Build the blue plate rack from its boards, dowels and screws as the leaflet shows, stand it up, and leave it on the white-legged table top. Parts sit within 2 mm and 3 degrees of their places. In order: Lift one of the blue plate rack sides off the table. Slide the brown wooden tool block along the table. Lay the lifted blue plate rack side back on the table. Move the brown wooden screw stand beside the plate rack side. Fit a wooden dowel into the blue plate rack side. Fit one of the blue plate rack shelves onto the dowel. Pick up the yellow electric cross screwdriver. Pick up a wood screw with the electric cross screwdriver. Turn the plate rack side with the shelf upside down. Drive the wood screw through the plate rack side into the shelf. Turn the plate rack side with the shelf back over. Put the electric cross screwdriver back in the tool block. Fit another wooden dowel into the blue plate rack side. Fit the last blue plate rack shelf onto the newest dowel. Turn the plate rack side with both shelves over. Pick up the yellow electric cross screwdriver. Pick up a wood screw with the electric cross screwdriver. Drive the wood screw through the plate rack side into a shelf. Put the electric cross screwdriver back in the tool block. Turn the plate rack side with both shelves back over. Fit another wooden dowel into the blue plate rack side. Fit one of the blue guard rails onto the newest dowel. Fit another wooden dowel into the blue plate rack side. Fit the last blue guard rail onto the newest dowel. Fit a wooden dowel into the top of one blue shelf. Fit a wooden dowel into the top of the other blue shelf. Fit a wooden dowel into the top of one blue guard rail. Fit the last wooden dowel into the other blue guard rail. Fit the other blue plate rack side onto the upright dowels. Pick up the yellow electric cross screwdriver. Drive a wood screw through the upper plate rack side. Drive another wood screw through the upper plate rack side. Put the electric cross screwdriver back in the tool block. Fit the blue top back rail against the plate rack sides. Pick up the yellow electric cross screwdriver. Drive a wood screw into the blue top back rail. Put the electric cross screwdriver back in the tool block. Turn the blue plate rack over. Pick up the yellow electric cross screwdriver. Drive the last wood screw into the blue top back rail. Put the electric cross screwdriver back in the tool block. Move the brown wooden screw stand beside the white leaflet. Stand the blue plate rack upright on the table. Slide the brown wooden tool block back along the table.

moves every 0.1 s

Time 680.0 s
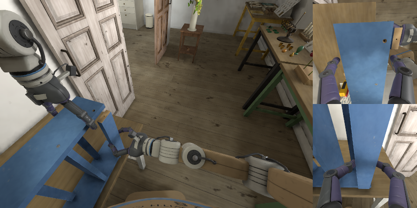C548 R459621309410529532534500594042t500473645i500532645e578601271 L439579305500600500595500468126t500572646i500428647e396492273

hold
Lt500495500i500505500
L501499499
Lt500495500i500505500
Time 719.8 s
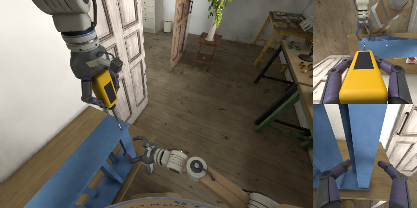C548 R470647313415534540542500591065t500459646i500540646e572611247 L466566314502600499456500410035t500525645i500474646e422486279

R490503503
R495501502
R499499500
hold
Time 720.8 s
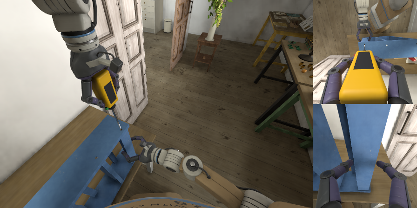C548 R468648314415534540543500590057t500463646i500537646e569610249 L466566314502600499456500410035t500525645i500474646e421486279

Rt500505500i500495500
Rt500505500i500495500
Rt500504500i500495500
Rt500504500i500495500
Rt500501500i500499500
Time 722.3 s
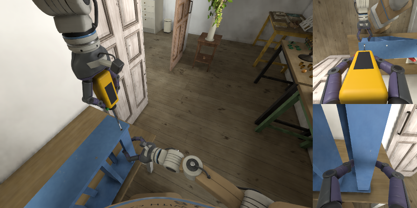C548 R468648314415534540543500590044t500469646i500530646e569610249 L467566314502600499456500410035t500525645i500474646e422486280

hold
hold
L500501498
L500504499
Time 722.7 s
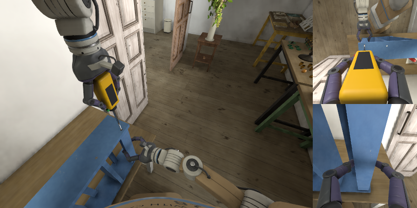C548 R468648314415534540543500590044t500469646i500530646e569610249 L467567314502600499456500410035t500525645i500474646e421487280

L501505499
L501505499500500501500
L500506498
L500507498
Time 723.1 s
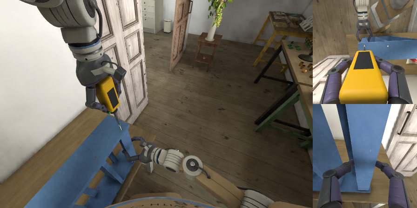C548 R468648314415534540543500590044t500469646i500530646e569610249 L467571314501600498456499410035t500525645i500474646e422488282

L500506498
L500505498
L501503498
L501503498
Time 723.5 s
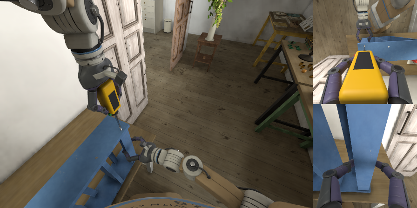C548 R468648314415534540543500590044t500469646i500530646e569610249 L467573314502600499456500410035t500525645i500474646e421490283

L500505499
L500506499
L499506499
L499506499
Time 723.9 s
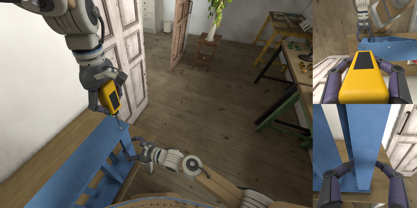C548 R468648314415534540543500590044t500469646i500530646e568610250 L467573315502600499456500410034t500525645i500474646e421490284

Lt500463481i500552468
hold
hold
hold
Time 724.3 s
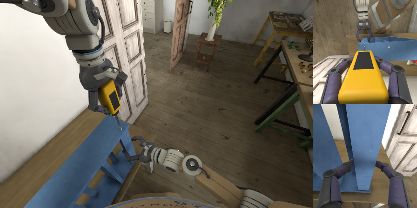C548 R468648314415534540543500590044t500469646i500530646e568610250 L467574315502600499456499410034t500525645i500474646e421490284

hold
R500499499500497500500t500515496i500478494
R500499500500494500500t500527490i500461484
Rt500539482i500448470
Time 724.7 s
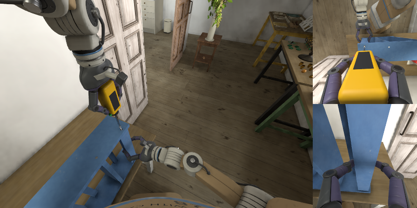C548 R468648314414534537539500592044t500469646i500530646e569610252 L467574315502600498456499410034t500525645i500474646e421490284

R501499499
Rt500539481i500448470
hold
hold
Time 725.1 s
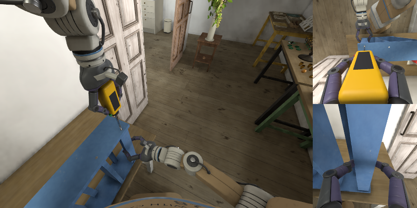C548 R468648314413534536538500592042t500470645i500529645e569610252 L467574314502600499456499410034t500525645i500474646e421490284

hold
hold
L499505498
L498508498
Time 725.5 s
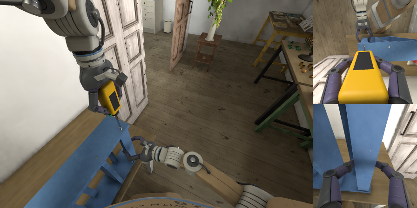C548 R468648314413534536538500592042t500470645i500529645e569610252 L467574314502600499456500410034t500525645i500474646e421490284

hold
L498508499
L499508499
L499508499
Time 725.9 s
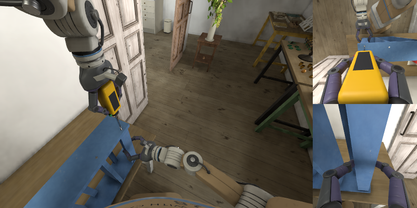C548 R468648314413534536538500592042t500470645i500529645e569610253 L466575315502600499456500410034t500525645i500474646e420491284

L499509498
hold
hold
L499509499
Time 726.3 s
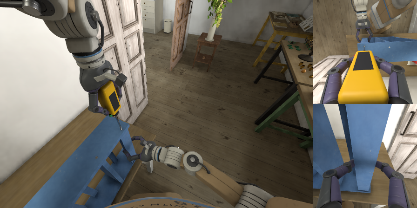C548 R468648314413534536539500592042t500470645i500529645e569610253 L466575315502600499457500410034t500525645i500474646e420491285

hold
hold
L499509498
hold
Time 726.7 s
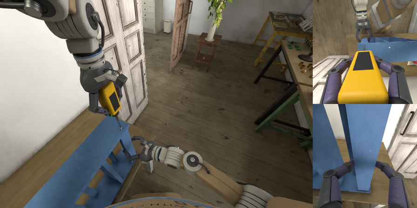C548 R468648314413534536539500592042t500470645i500529645e569610253 L466575315502600499457500410034t500525645i500474646e420491285

hold
L499509499
hold
hold
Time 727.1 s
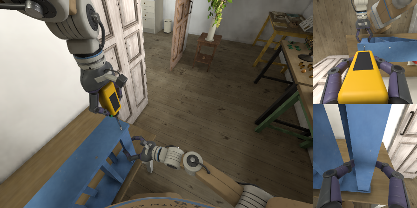C548 R468648315413534536539500592042t500470645i500529645e569610253 L466576315502600499457500410034t500525645i500474646e420491285

L499509498
hold
hold
hold
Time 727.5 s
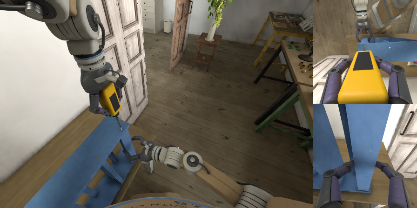C548 R468648314413534536539500592042t500470645i500529645e569610253 L466576315502600499457500410034t500525645i500474646e420492285

L500506498
L500504498
L500503498
hold
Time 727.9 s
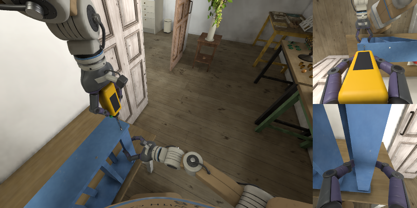C548 R468648314413534536539500592042t500470645i500529645e569610252 L467576314502600499457500410034t500525645i500474646e420491285

hold
hold
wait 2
L499506499
L498509499
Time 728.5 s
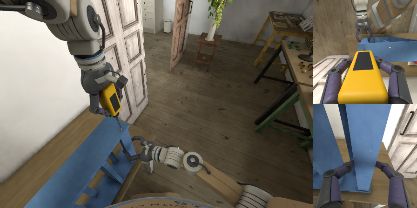C548 R468648314413534536539500592042t500470645i500529645e569610252 L466576315502600499457500410034t500525645i500474646e420492285

L498509498
hold
L499510499
hold
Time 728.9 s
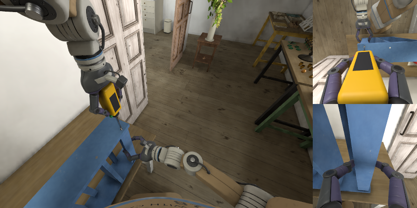C548 R468648315413534536539500592042t500470645i500530645e569610253 L466576315502600499457500410034t500525645i500474646e420492285

L499510498
hold
L499510498
L499511498
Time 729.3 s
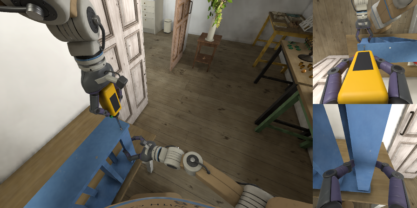C548 R468648315413534536539500592042t500470645i500529645e569610253 L466577315502600499457500410034t500524645i500474646e420492285

hold
hold
L498511498
hold
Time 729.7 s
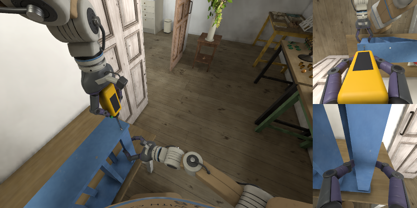C548 R468648315413534537539500592042t500470645i500529645e569610253 L466577315502600499457500410034t500524645i500473646e420492286

L499511498
hold
L499511498
hold
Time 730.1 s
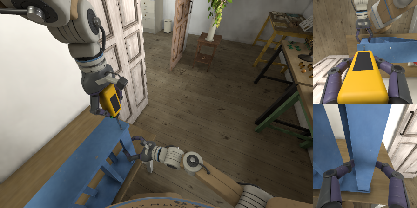C548 R468648315413534537539500592042t500470645i500529645e569610253 L466577315502600499457500410034t500524645i500473646e420492286

L499511499
L499512499
hold
hold
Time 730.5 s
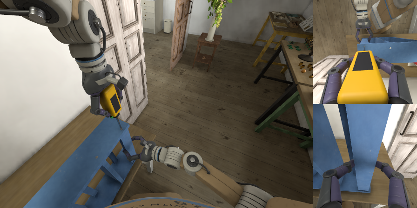C548 R468648315413534537539500592042t500470645i500529645e569610253 L466578315502600499457500410034t500524645i500474646e420493286

L498512498
hold
L499512498
Rt500539481i500448471 L499512498
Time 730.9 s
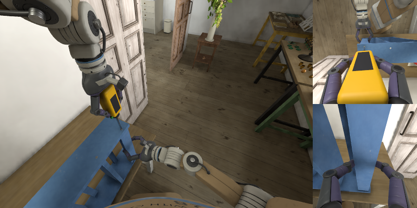C548 R468648315413534537539500592042t500470645i500529645e569610253 L466578315502600499457500409034t500524645i500474646e420493286

hold
L498512498
hold
L499512498
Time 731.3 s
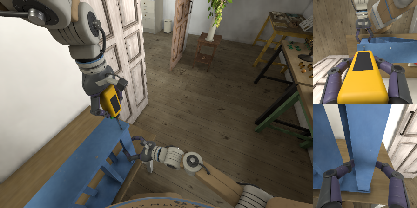C548 R468648315413534537539500592042t500470645i500530645e569610253 L466578315502600499457500409034t500524645i500473646e419493286

L499513498
hold
hold
hold
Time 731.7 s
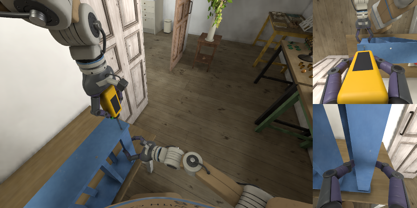C548 R468648315414534537539500592042t500470645i500529645e569610253 L466579315502600499458500409034t500524645i500474645e420493287

hold
hold
hold
hold
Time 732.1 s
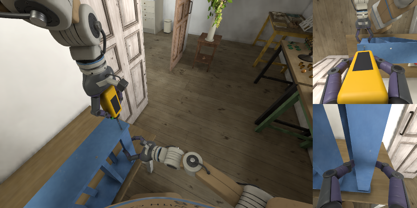C548 R468648315414534537539500592042t500470645i500529645e569610253 L466579315502600499458500409034t500524645i500474646e420493287

hold
hold
hold
hold
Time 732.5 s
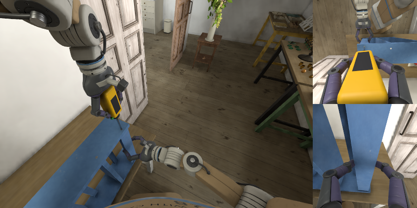C548 R468648315414534537539500592042t500470645i500529645e569610252 L466579315502600499458500409034t500524645i500474646e420493287

hold
hold
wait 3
R500499498500501500500 L499505498
R500499498500503500500 L500499498
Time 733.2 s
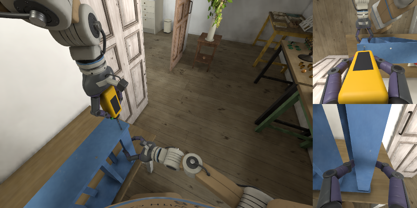C548 R468648314415534539542500591042t500470645i500530645e569610251 L466579315502600499458500409034t500525645i500474646e420493286

R500499498500502500500 L501493498
L502486498
L501478497
L501475497
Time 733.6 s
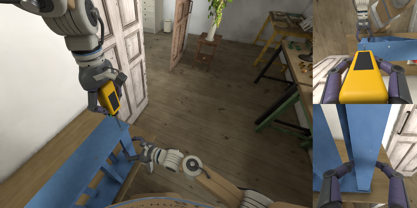C548 R468648314415534540543500590042t500471645i500530645e569610249 L467572314502600499456499410035t500525645i500474646e421491284

L501483498
hold
hold
hold
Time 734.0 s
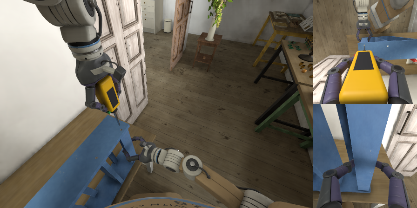C548 R468648314415534540543500590042t500471645i500530645e569610249 L467570314501600499456499410035t500525645i500474646e421489282

hold
hold
R501499498
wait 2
Rt500530488i500458482
Rt500511497i500484497
Rt500499500i500501500
Rt500497500i500502500
Rt500495500i500504500
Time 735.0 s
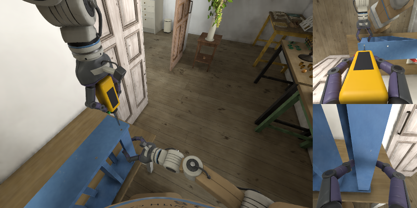C548 R468648314415534540543500590049t500468645i500533646e569610249 L467570314501600499456499410035t500525645i500474646e421489282

Rt500488500i500510500
Rt500490501i500512500
Ri500507500
Ri500502500
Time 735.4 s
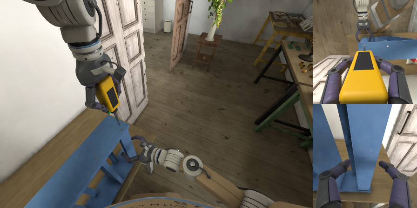C548 R468648314415534540542500591069t500457646i500543646e569610249 L467570314501600499456499410035t500525645i500474646e421489282

hold
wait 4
R510494494499500497500 L476490498e482494490
R521490489498500495500 L452483497e465491481
R524489486498500494500 L442480495e461493478
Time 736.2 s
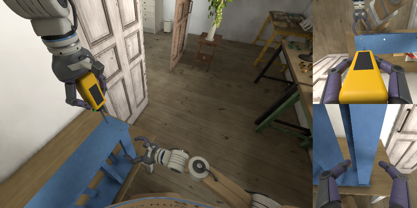C548 R474646311417539539542500591069t500457646i500543646e573611246 L453566314502600499456500410034t500525645i500474646e413487278

R526488488498500495500 L445482495e467495478
R537486494498500497500 L467488497e483497487
R552483499 L489494499e497498496
R559482502 Le503499501
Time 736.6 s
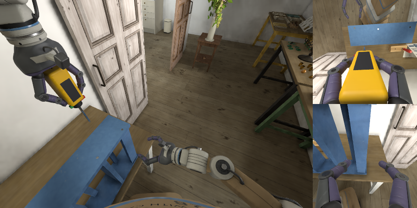C548 R490641309419544539543500590069t500457646i500543646e589609244 L442563313502600499456500410034t500525645i500474646e405486272

R556483502
R534489500
R510495499
hold
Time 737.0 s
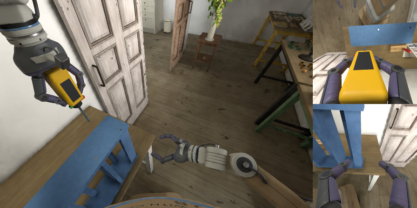C548 R504636309418544538543500590069t500457646i500543646e600605242 L442563313501600499456499410034t500525645i500474646e404486272

hold
hold
hold
R501499500
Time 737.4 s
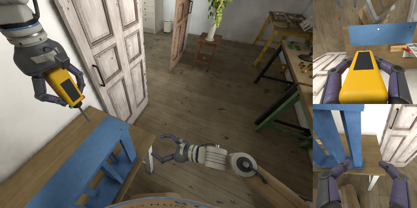C548 R504636309418543538543500591069t500457646i500543646e600605242 L442563313501600498456499410034t500525645i500474646e404486272

R501499500 L502498498
hold
hold
hold
B496500505
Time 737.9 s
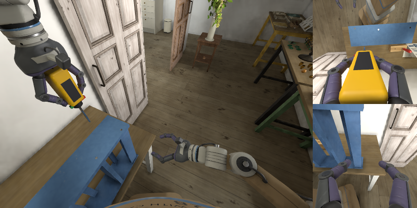C548 R504636310418543538543500591069t500457646i500543646e600605242 L442563313501600499456499410034t500525645i500474646e404486272

B484499517
B472498530
R500497493501500500500 B467497535
B473498529
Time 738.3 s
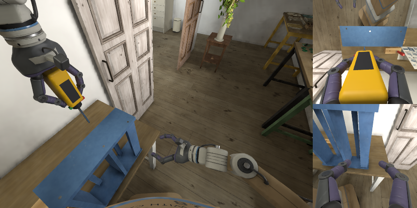C548 R504636308418543538542500591069t500457646i500543646e601605241 L442562312501600499456499410034t500525645i500474646e404485270

B486500516
B493507513
B492518522
B489527532
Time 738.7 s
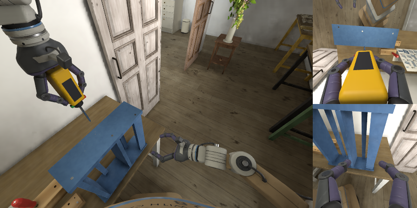C548 R503637310418543538543501590069t500457646i500543646e598605242 L442563314501600498456498410034t500525645i500474646e402486272

B489529534
B492522526
hold
R509501503
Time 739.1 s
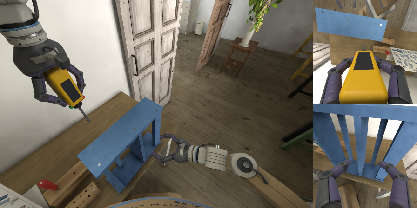C548 R505636310419544538543499591069t500457646i500543646e604605243 L442563313502600499456500410034t500525645i500474646e408486273

hold
hold
hold
hold
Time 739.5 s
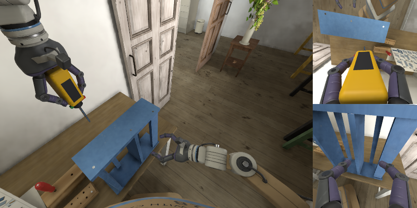C548 R503637309418543538542500591069t500457646i500543646e599605242 L442563313501600498456499410034t500525645i500474646e403486271

hold
hold
L503498501
hold
